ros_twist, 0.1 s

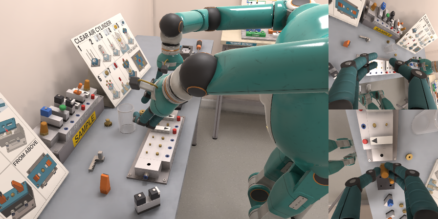R 466 41 962, 2 -1 -100, 100 0 2, 9, tips 0 -14 146, 12 11 147, -12 14 147. L 463 362 1087, 59 -49 -65, -2 -81 59, 26, tips 0 22 145, 12 -21 146, -12 -20 146. Base. Camera 293 911 1438, 18 -83 -53, -98 -21 0

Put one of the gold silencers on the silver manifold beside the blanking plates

right_twist: {linear: {x: -0.011, y: 0.037, z: -0.068}, angular: {x: 0.00, y: 0.00, z: 0.00}}
right_gripper: {position: 0.000}
right_thumb: {thumb_x: 0.000, thumb_y: 0.000, thumb_z: 0.000}
right_index: {index_x: 0.000, index_y: 0.000, index_z: 0.000}
right_middle: {middle_x: 0.000, middle_y: -0.017, middle_z: -0.002}
left_twist: {linear: {x: 0.000, y: 0.000, z: 0.000}, angular: {x: 0.00, y: 0.00, z: 0.00}}
left_gripper: {position: 0.026}
left_thumb: {thumb_x: 0.000, thumb_y: 0.000, thumb_z: 0.000}
left_index: {index_x: 0.000, index_y: 0.000, index_z: 0.000}
left_middle: {middle_x: 0.000, middle_y: 0.000, middle_z: 0.000}
cmd_vel: {linear: {x: 0.000, y: 0.000}, angular: {z: 0.00}}
